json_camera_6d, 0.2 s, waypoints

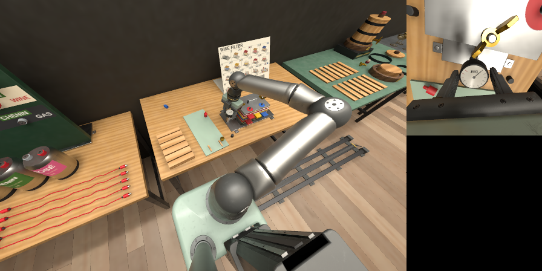R 154 -127 811, -2 57 82, 67 61 -41, 58. Base. Camera 677, 0 -56 -83
{"arm": {"position": [0.154, -0.127, 0.811], "rotation": [0.740, -0.542, 0.399, 0.673, 0.614, -0.413], "gripper": 0.058}, "base": [0.000, 0.000, 0.000]}

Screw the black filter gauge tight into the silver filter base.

{"arm": {"position": [0.155, -0.126, 0.811], "rotation": [0.355, -0.759, 0.546, 0.935, 0.295, -0.199], "gripper": 0.058}, "base": [0.000, 0.000, 0.000]}
